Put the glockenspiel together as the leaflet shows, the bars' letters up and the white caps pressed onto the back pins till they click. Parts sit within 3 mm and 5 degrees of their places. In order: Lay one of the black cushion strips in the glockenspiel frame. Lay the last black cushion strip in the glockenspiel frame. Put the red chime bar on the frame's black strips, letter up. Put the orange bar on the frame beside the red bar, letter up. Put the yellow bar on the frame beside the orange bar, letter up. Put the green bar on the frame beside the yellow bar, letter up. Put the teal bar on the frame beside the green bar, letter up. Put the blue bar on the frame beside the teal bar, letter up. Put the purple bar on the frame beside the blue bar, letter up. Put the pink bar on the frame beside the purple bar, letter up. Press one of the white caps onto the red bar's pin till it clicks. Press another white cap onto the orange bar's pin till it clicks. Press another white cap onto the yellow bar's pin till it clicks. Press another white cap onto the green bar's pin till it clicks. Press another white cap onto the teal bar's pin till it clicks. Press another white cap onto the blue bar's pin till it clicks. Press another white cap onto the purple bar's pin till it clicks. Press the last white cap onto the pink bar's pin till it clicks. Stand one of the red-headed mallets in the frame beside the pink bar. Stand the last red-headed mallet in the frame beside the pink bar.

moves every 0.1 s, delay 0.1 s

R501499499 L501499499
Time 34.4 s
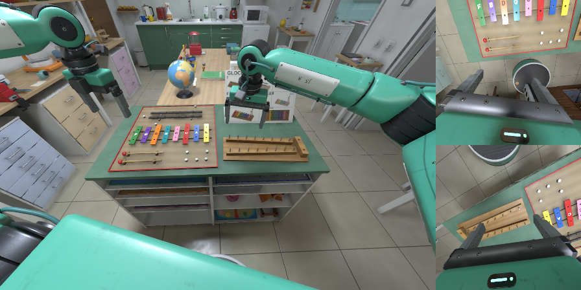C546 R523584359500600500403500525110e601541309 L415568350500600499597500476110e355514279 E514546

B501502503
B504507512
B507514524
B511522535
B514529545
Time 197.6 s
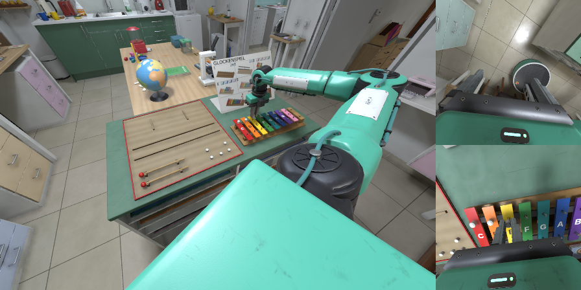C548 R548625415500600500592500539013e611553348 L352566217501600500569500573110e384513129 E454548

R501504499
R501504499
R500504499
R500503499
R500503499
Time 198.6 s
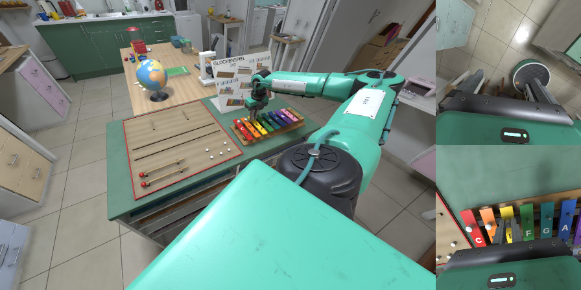C548 R548629416500600501592500540013e610553349 L352567217501600500569500573110e384513130 E454548

R500500500500500500500
hold
R500500499
hold
hold
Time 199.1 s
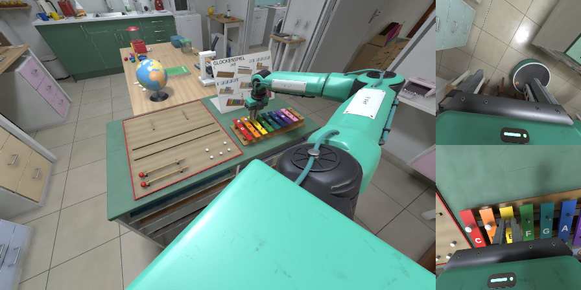C548 R548629416500600501592500540013e610553349 L352566217501600500569500573110e384513129 E454548

hold
R500498499
R500497499
hold
hold
hold
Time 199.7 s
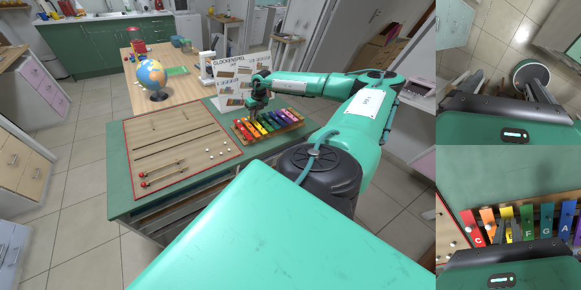C548 R548629415500600501592500540013e610553349 L352566217501600500569500573110e384513129 E454548

R500498499
hold
hold
hold
R500499499
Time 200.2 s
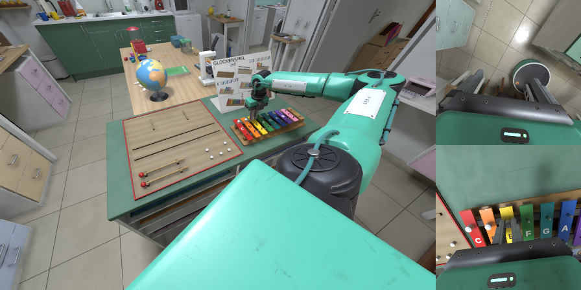C548 R548629415500600501592500540013e610553349 L352566217501600500569500573110e384513129 E454548

hold
hold
hold
R500499499500500500513
hold
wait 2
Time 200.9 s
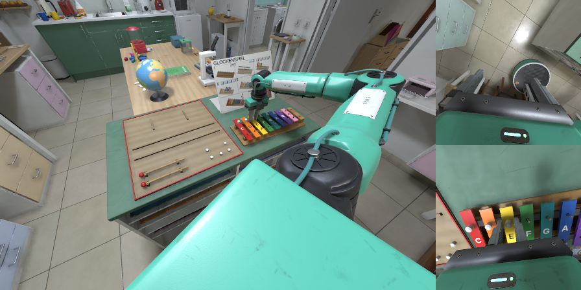C548 R548629415500600501592500540026e610553349 L352566217501600500569500573110e384513129 E454548

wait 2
R500486499
R498473497500500500506
R487473488
R474480478
R464488472
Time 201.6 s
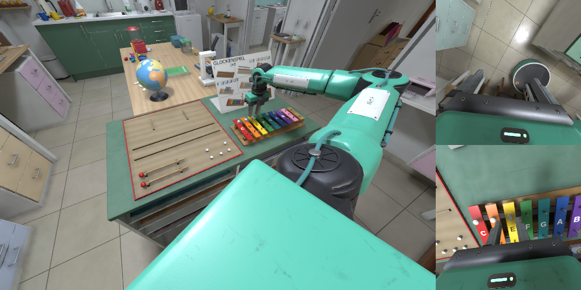C548 R544620412500600501592500540032e611552348 L352566217501600500569500573110e384513129 E454548

R460497468
R458502466
R459505466
R459507466
R459508467499500500500
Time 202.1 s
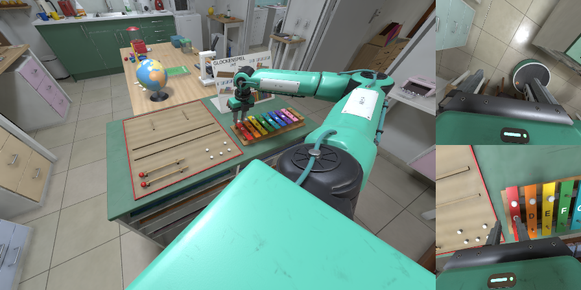C548 R521620395500600501592500540032e604556355 L352566217501600500569500573110e384513129 E454548

R459509467
R459510467
R460510467e471513519
R461509468
R465509471
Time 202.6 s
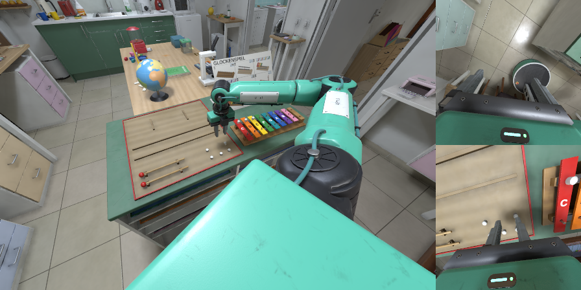C548 R499625377500600500592500540032e588564365 L352566217501600500569500573110e384513129 E454548

R470511475
R482514485
R492516493
R498511497
hold
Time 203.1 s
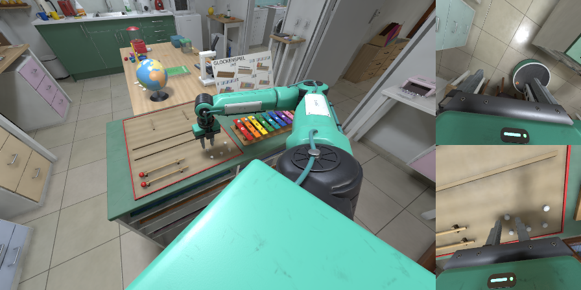C548 R487633368500600500592500540032e580570369 L352566217501600500569500573110e384513129 E454548

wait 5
R501500500
hold
R501499500
hold
hold
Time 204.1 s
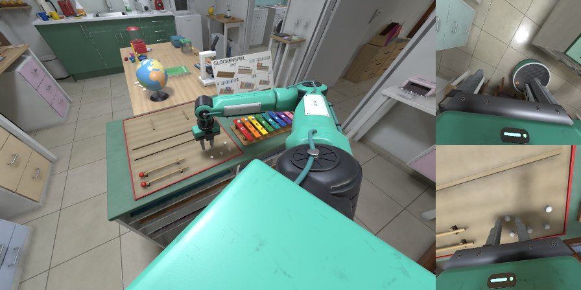C548 R487633368500600500592500540032e580570369 L352566217501600500569500573110e384513129 E454548

R500502499
R500504499
R500505499
R500504499
R501504499
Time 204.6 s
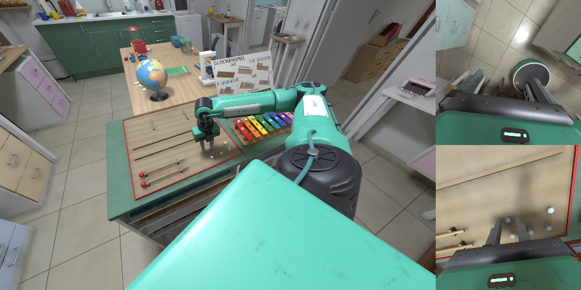C548 R487635368500600500592500540032e579571369 L352566217501600500569500573110e384513129 E454548

R501504499
R501505499
R500505500
R500504500
R501504499
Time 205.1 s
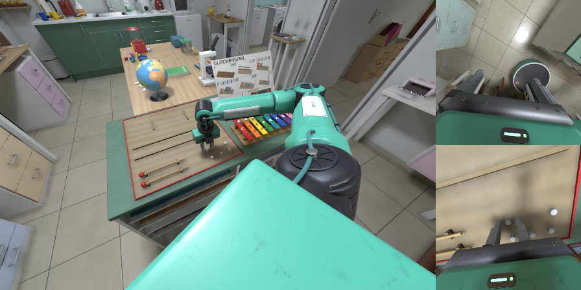C548 R487638368500600500592500540032e579571369 L352566217501600500569500573110e384513129 E454548

R501505499
R500505500
R500504500
R501504499
R501499499
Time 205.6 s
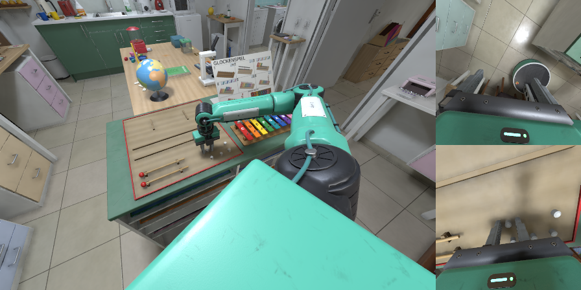C548 R487641368500600501592500540032e579572369 L352566217501600500569500573110e384513129 E454548

hold
hold
hold
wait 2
R501499500500500500468
hold
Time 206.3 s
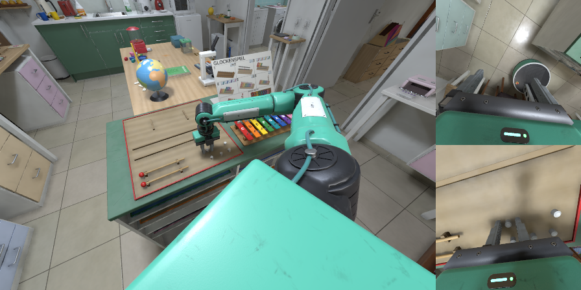C548 R487641368500600500592500540029e579572369 L352566217501600500569500573110e384513129 E454548

hold
hold
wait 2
R500487499
R502474501
R511468507
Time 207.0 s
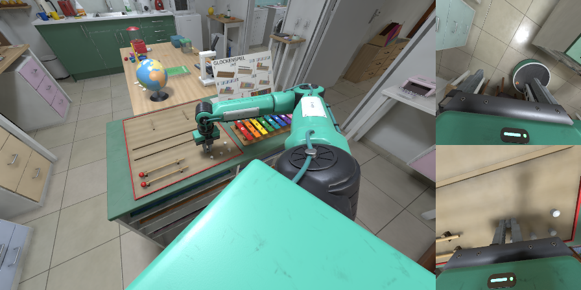C548 R487637368500600500592500540013e580570369 L352566217501600500569500573110e384513129 E454548

R522470514
R532478523
R540487528
R543491530
R544491530
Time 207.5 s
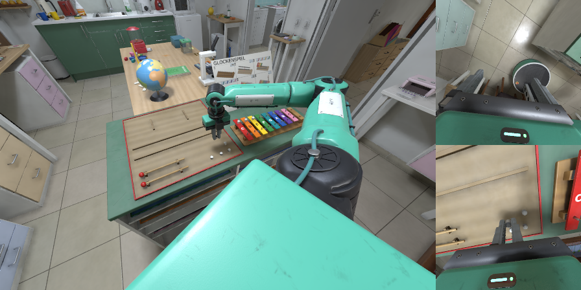C548 R503625379500600500592500540013e596561361 L352566217501600500569500573110e384513129 E454548

R543490531
R544490531501500500500
R543491530
R544491531
R544493531
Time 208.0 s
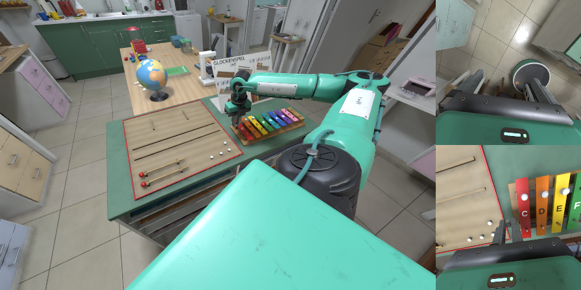C548 R527620397500600500592500540013e608553351 L352566217501600500569500573110e384513129 E454548

R544495530
R544497531
R542500530e506498494
R539502527e504501496
R533504523
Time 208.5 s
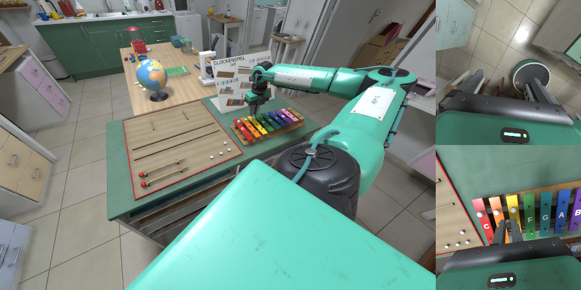C548 R550619414500600500592500540013e613550346 L352566217501600500569500573110e384513129 E454548

R521510514501500499500
R510515506
R503510501
R501503499
hold
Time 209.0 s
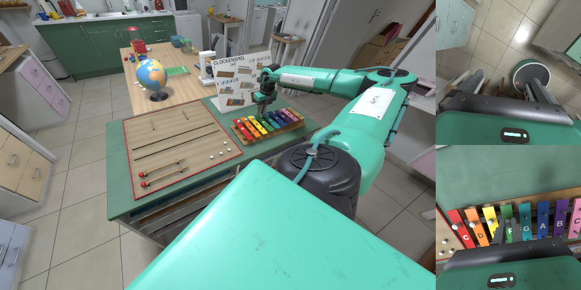C548 R558624419501600501592499540013e613551346 L352566217501600500569500573110e384513129 E454548

hold
hold
hold
R499498499
hold
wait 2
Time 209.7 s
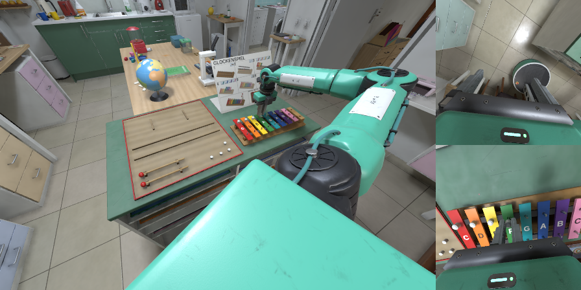C548 R558624419501600501592499540013e613551346 L352566217501600500569500573110e384513129 E454548

R501500499
R501502499
R501504499
R501504499
R501504499
R500504499
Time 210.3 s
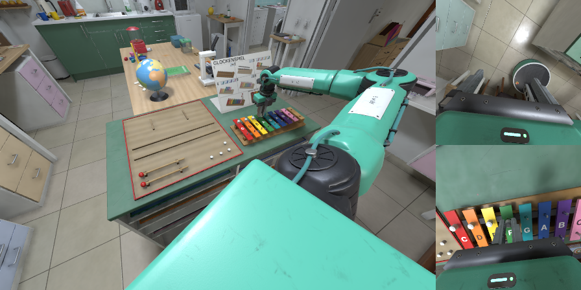C548 R558626419501600501592499540013e613551346 L352566217501600500569500573110e384513129 E454548

R500504499
R500503499
R500503499
R500504499
R501504498
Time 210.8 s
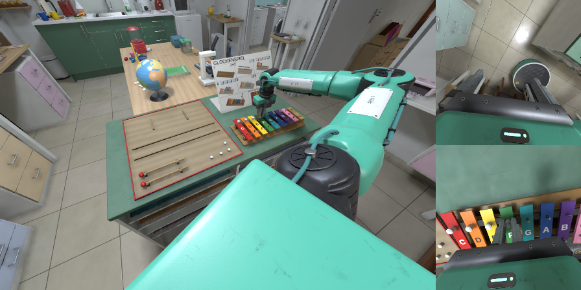C548 R558628419500600501592499540013e612551347 L352566217501600500569500573110e384513129 E454548

R501506498
R501508499
R500499499500500500500
hold
hold
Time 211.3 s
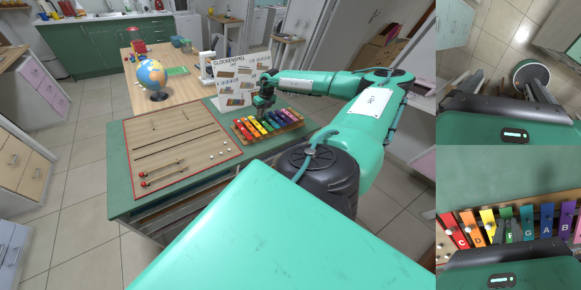C548 R558629419500600501592499540013e612551346 L352566217501600500569500572110e384513129 E454548

hold
R500499499500500500500
hold
R500498499
R500497499
R500496499
R500496499500500500500
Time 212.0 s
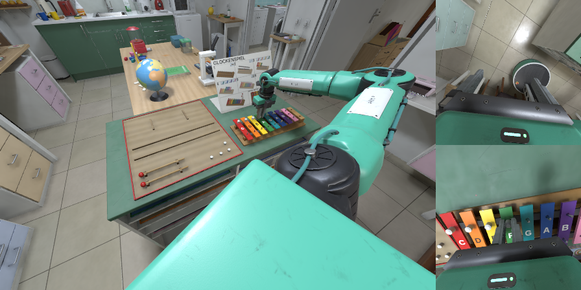C548 R558629419500600501592499540013e612551346 L352566217501600500569500573110e384513129 E454548

hold
hold
R500498498
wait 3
R500498499
hold
hold
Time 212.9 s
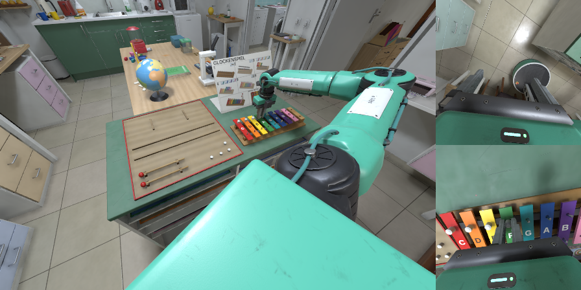C548 R558629419500600501592499540013e612551346 L352566217501600500569500573110e384513129 E454548

hold
R500498499501500500513
hold
R500499499500500500500
hold
hold
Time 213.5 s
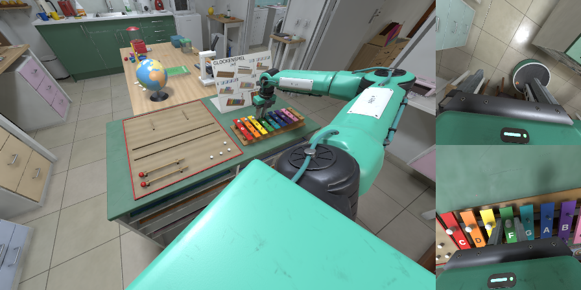C548 R558629419500600501592499540026e612551346 L352566217501600500569500573110e384513129 E454548

hold
R501485498
R498473496499500500506
R487474488
R475481479
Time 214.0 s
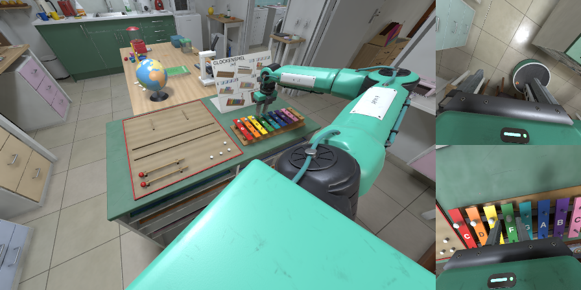C548 R556621417500600500592500540032e613550345 L352566217501600500569500573110e384513129 E454548

R467490472
R462497468
R459502466
R459505466
R461507467
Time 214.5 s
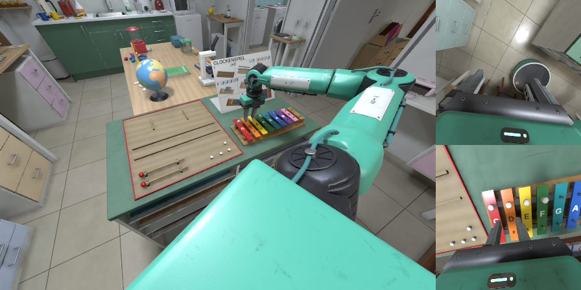C548 R535620400501600501592499540032e611551348 L352566217501600500569500573110e384513129 E454548

R461509467
R461512467
R462513468
R467513472
R472514476
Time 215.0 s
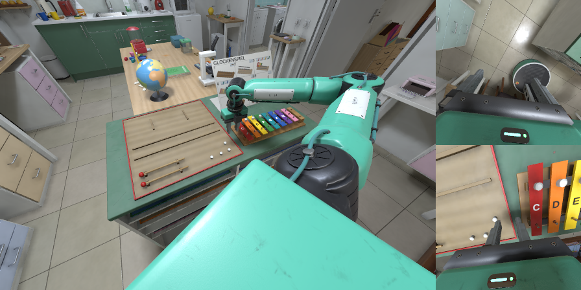C548 R514626383501600501592499540032e602558356 L352566217501600500569500573110e384513129 E454548

R483516485
R493517493
R499510497
R500502499
hold
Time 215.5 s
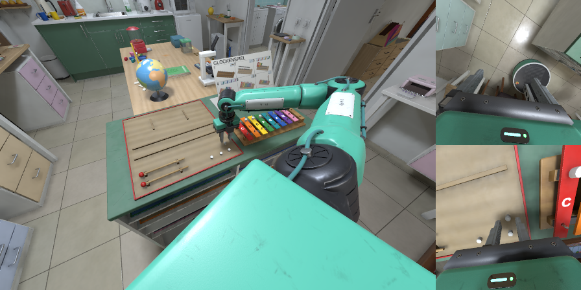C548 R509633379500600500592500540032e598562359 L352566217501600500569500573110e384513129 E454548

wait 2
R500502499
R500504499
R501505499
R501505499
R500505499
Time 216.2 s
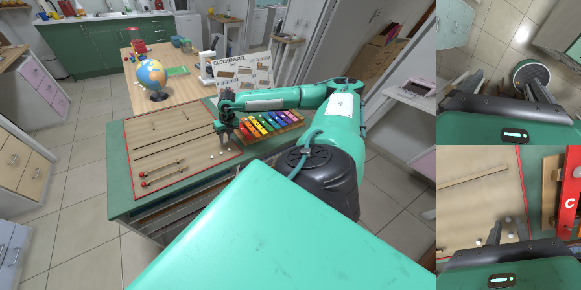C548 R509635379500600500592500540032e598562359 L352566217501600500569500573110e384513129 E454548

R500504500
R501504500
R501505499
R500505499
R500505500
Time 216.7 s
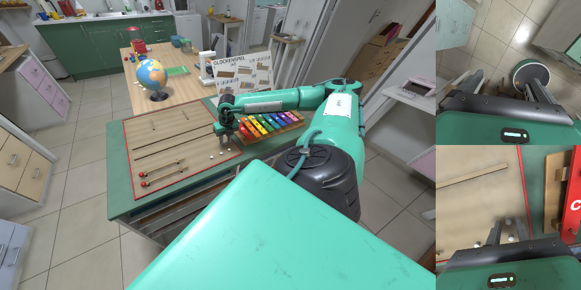C548 R509638379500600500592500540032e597563360 L352566217501600500569500573110e384513129 E454548

R501504499
R501504499
R501505499
R500505499
R500499499
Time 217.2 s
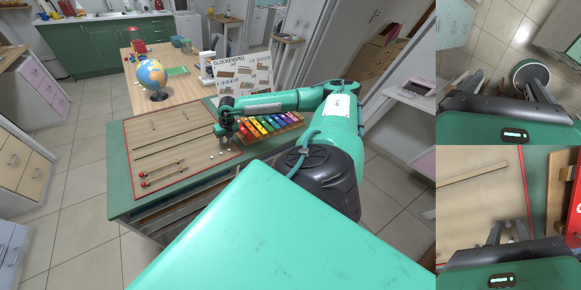C548 R509640380500600501592500540032e597564360 L352566217501600500569500573110e384513129 E454548

hold
hold
hold
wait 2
R501499500500500500468
hold
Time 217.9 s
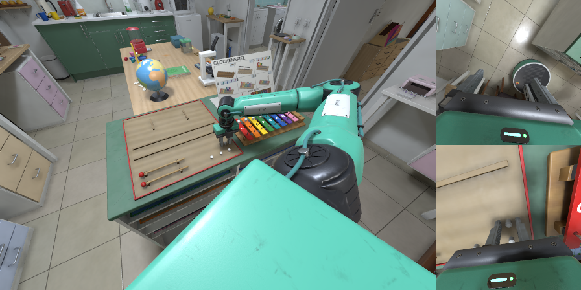C548 R509640379500600500592500540032e597564360 L352566217501600500569500573110e384513129 E454548

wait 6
R501500499
hold
hold
R501487500
R502474501
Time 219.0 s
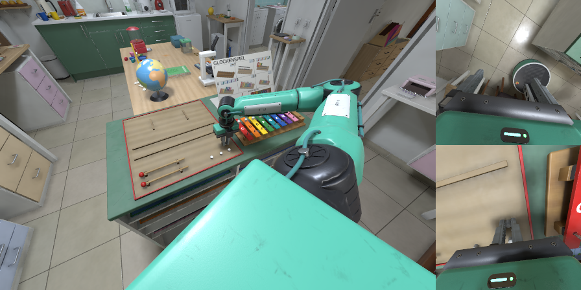C548 R509638379500600500592500540013e598563359 L352566217501600500569500573110e384513129 E454548

R510466506
R519463513
R529468520
R537475527
R541479530
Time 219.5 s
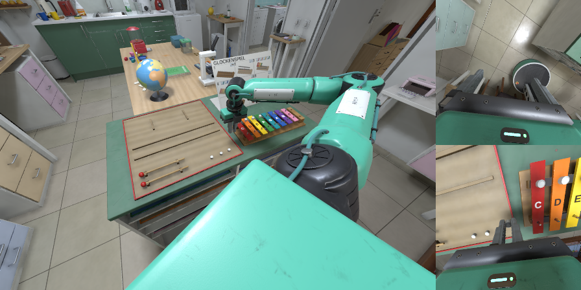C548 R521621388500600500592500540013e606555353 L352566217501600500569500573110e384513129 E454548

R542480530500500500500
R542484530
R542489530
R543495531
R544500532e506497493
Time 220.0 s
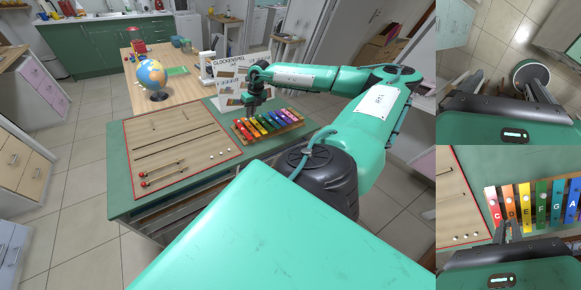C548 R545614406500600500592500540013e614547345 L352566217501600500569500573110e384513129 E454548

R543505531e504501496
R543508531
R538510527
R532511522
R520514514
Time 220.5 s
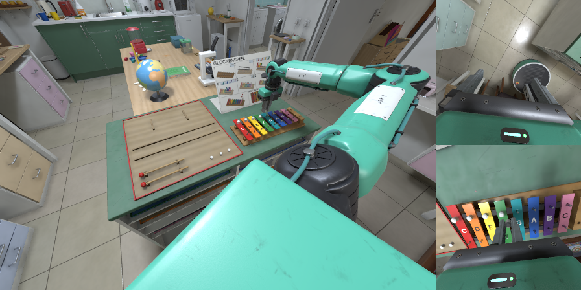C548 R566620421500600500592500540013e615548344 L352567217501600500569500573110e384513129 E454548

R510517506
R503511501
hold
hold
hold
hold
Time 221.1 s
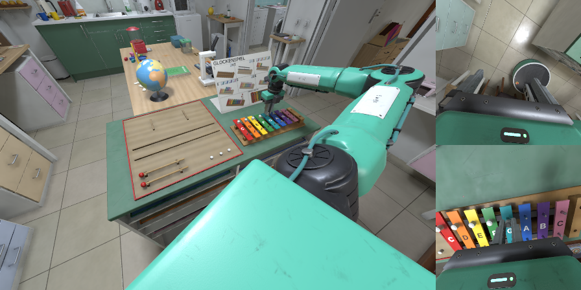C548 R569625423500600500592500540013e614549345 L352567217501600500569500573110e384513129 E454548

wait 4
R499500499
R499502498
R500503498
R501503499
R501504499
R500504499
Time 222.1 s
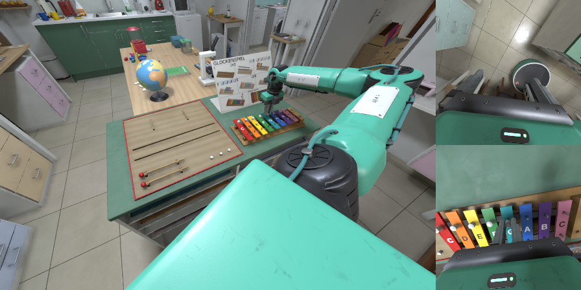C548 R569627423500600500592500540013e614549345 L352567217501600500569500573110e384513129 E454548

R500503499
R500503499
R500503499
R501504499
R501505499
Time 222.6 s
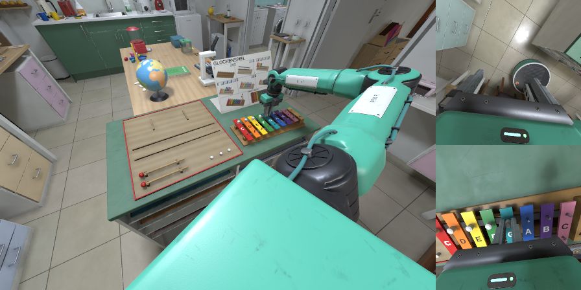C548 R569629423500600500592500540013e613549345 L352567217501600500569500573110e384513129 E454548

R501507499
R500509499
R501500499500500500500
hold
hold
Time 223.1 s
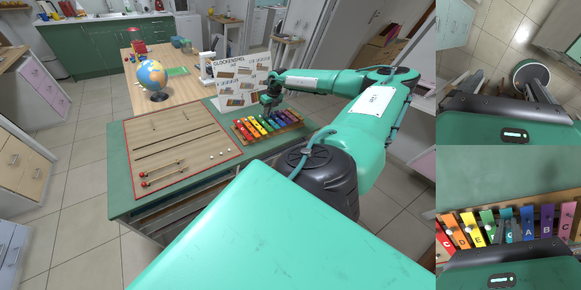C548 R569629423500600500592500540013e613549345 L352567217501600500569500573110e384513129 E454548

hold
hold
hold
R500497499
R500496499
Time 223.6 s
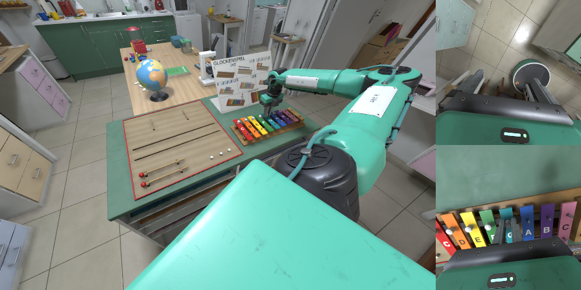C548 R569629423500600500592500540013e613549345 L352567217501600500569500573110e384513129 E454548

hold
hold
hold
R500498498
hold
hold
